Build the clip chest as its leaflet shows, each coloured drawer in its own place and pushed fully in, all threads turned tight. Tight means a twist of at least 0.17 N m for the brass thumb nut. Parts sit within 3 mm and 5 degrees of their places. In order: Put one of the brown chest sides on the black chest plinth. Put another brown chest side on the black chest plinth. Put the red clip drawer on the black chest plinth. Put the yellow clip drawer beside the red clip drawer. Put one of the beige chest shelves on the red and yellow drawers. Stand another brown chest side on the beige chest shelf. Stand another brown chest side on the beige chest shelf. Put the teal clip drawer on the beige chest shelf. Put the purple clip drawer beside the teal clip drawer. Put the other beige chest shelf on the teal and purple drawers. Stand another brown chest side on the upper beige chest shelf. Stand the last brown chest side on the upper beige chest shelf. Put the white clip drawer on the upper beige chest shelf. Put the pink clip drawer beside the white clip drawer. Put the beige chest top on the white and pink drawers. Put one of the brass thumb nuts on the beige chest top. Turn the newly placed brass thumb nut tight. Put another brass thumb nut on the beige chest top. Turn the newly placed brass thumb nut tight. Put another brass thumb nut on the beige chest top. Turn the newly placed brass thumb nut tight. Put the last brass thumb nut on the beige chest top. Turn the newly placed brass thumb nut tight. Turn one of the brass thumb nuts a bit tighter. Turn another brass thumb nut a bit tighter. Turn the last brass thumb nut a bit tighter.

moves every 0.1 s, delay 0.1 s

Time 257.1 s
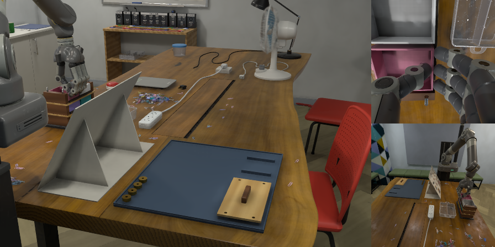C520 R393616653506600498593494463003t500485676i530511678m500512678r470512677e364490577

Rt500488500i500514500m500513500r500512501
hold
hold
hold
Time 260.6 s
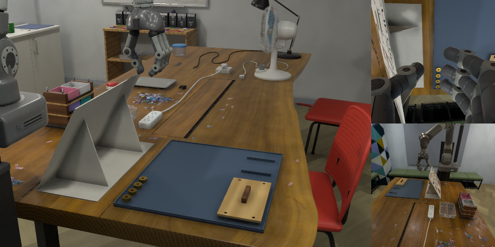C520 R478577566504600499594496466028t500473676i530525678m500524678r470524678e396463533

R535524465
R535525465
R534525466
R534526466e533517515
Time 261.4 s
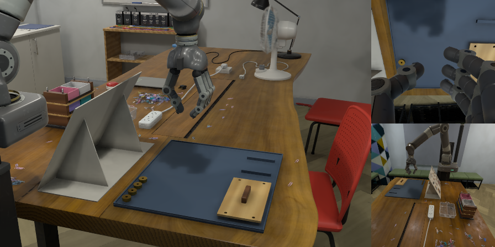C520 R509599535503600499595497468028t500473676i530525678m500524678r470524678e426478545

R534526467
R534526467
R534526467500499499500
R534526467
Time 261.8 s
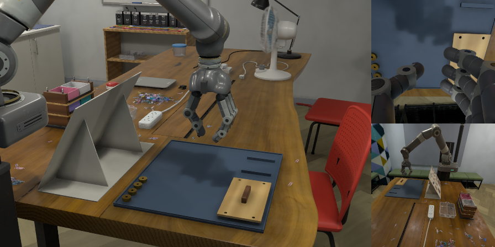C520 R524611520503600499595497468028t500473676i530525678m500524678r470524678e444489541

R534526467
R533526468
R531525470500500499500
R524522478
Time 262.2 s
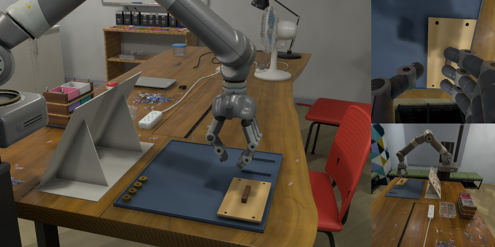C520 R537621507503600499595497469028t500473676i530525678m500524678r470524678e456500535

R514518489
R506511497
hold
R500500501
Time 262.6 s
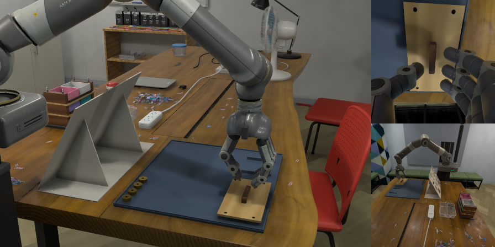C520 R544630500503600499595497469028t500473676i530525678m500524678r470524678e463509530

hold
hold
R500506500
R500513499
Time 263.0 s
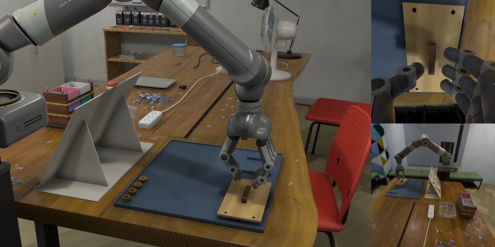C520 R544630500503600499595496469028t500473676i530525678m500524678r470524678e463508530

R500519498
R500521499501500500500
R500518500
R500512500
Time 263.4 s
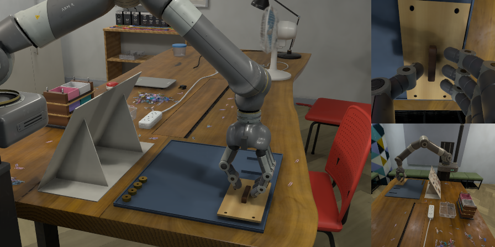C520 R544638499503600499595497469028t500473676i530525678m500524678r470524678e466513529

R499506500
hold
R500499500
hold
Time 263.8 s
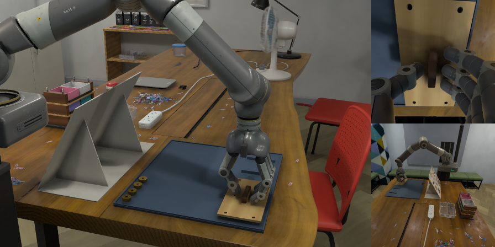C520 R544641499503600499595497469028t500473676i530525678m500524678r470524678e467514529

Rt500505500i500495500m500495500r500495500
Ri500494500
Rt500505500m500494500r500495500
Rt500505500i500494500m500494500r500494500
Rt500505500i500494500m500494500r500495500
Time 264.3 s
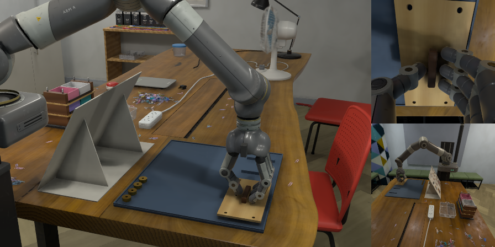C520 R544641499503600499595497469018t500478676i530519678m500519678r470520678e467514529

Rt500505500i500494500m500494500r500495500
Rt500505500i500494500m500494500r500494500
Rt500500499i500499500m500499500r500498500
Rt500508497i500495498m500496498r500496498
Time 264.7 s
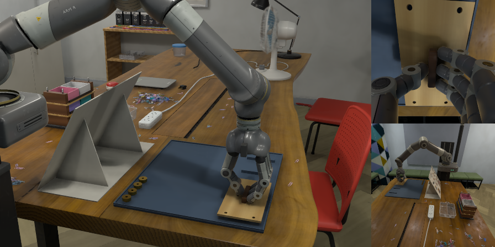C520 R544640499503600499595497469011t500480677i530514679m500515679r470515679e466514529

Rt500515493i500492496m500493496r500494496
R500499500t500521491i500489496m500490496r500491496
R500493500i500490496m500490496
R499484501
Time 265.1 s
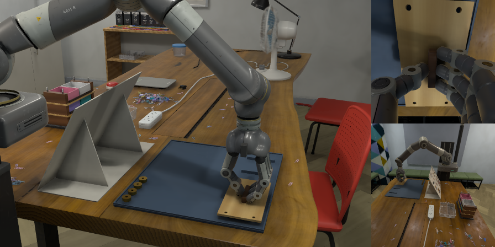C520 R544640499503600499595497469008t500482676i530514678m500514678r470514678e466513529

R495472505
R489463511t500518492r500490496
R481463521e476471518
R474468529
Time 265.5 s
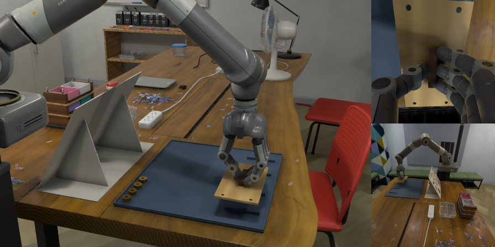C520 R541627503504600500595496469008t500482675i530514678m500514678r470515678e461506531

R470471534
R469471534
R469472534
R469472535
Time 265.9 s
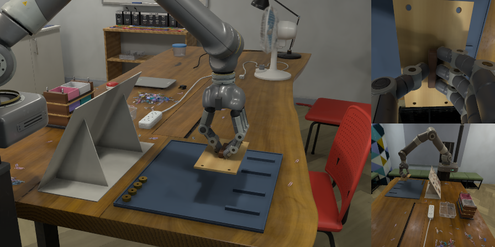C520 R526613519504600500595496469008t500482675i530514678m500514678r470514678e443489541

R469473534
R469473535
R469473534
R469472535
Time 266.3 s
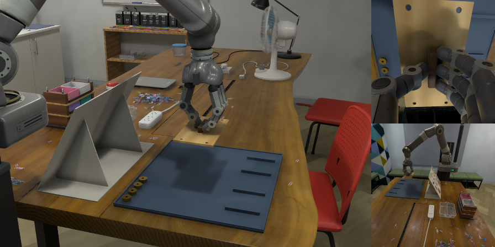C520 R512601535504600500595496469008t500482675i530514678m500514678r470514678e427478545

R469472535
R469473535
R469473535500501501500
R469473534
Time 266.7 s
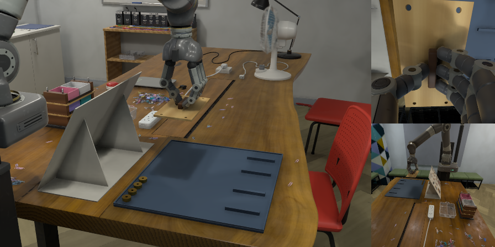C520 R499589550504600500595496468008t500482675i530514678m500514678r470514678e410470543

R468473534
R469473535
R469474536
R469476536
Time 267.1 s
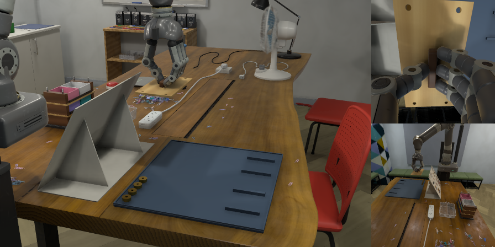C520 R487578563504600500595496468008t500482675i530514678m500514678r470514678e400466538

R468478536
R469481534
R480489521
R494497507
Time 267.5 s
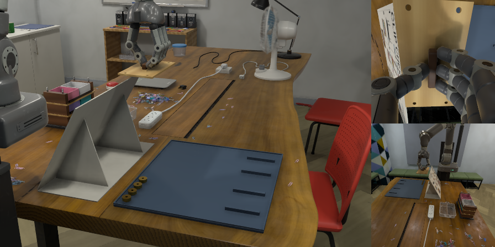C520 R473569578504600499595496468008t500482675i530514678m500514678r470514678e392462531

R501500501
hold
R497499503
R484499517
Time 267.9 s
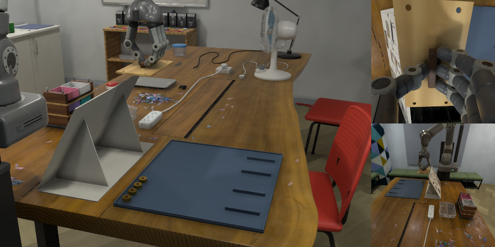C520 R472569579503600500595497468008t500482675i530514678m500514678r470514678e392463532

R471498532
R464498539
R464499540500501500500
R465501539
